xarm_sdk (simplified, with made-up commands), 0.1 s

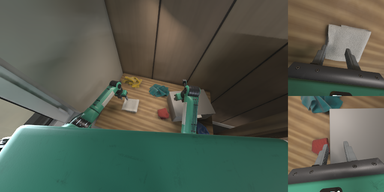R 534 -252 1030, 33 7 -94, 30 -95 4, 40. L 585 220 892, -2 -18 -98, -13 -97 18, 50. Base. Head 3 58. Camera 124 4 1702, 53 3 -85, 5 -100 0
right.set_servo_cartesian([534.4, -251.6, 1029.6, 177.8, -19.5, 18.0])
right.set_gripper_position(309)
left.set_servo_cartesian([585.0, 219.9, 891.9, 169.6, -0.5, -7.6])
left.set_gripper_position(383)
base.move(0.0, 0.0, 0.0)
head.move(3.0, 58.0)

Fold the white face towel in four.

right.set_servo_cartesian([534.3, -251.8, 1029.6, 177.9, -19.5, 18.0])
left.set_servo_cartesian([584.0, 221.6, 885.3, 169.8, -0.4, -7.6])
left.set_gripper_position(360)
base.move(0.0, 0.1, 0.0)
head.move(2.8, 57.9)
